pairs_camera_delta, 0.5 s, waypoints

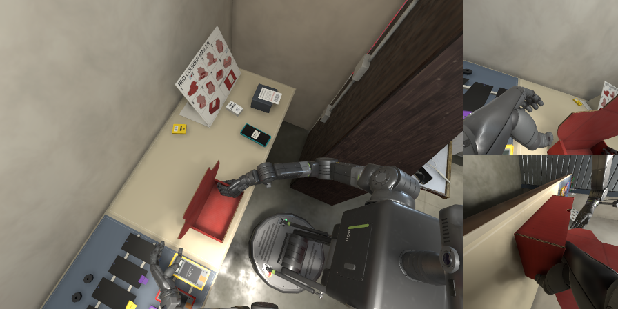R -39 142 994, -74 -16 66, -44 85 -29, 4, tips 11 38 123, 22 57 125, 4 57 124, -12 57 121, -27 56 110. L -227 349 793, 24 -65 72, 96 29 -6, 57, tips 15 -11 124, 21 -83 125, 4 -83 125, -13 -84 122, -27 -85 109. Base. Camera 1873, 2 -39 -92

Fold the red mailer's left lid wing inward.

R: position x=+1 y=+3 z=+8 rotation rx=+0.1 ry=+0.5 rz=-0.4 grip=-4 thumb thumb_x=+12 thumb_y=+34 thumb_z=-18 index index_x=-2 index_y=-19 index_z=-9 middle middle_x=+0 middle_y=-9 middle_z=-4 ring ring_x=+1 ring_y=-4 ring_z=-2 little little_x=+0 little_y=+0 little_z=+0 | L: position x=-39 y=-21 z=+22 rotation rx=+4.9 ry=+2.4 rz=-3.6 grip=+1 thumb thumb_x=+0 thumb_y=+0 thumb_z=+0 index index_x=+0 index_y=+0 index_z=+0 middle middle_x=+0 middle_y=-1 middle_z=+0 ring ring_x=+0 ring_y=+0 ring_z=+0 | base forward=+0 left=+0 turn_left=+0.0
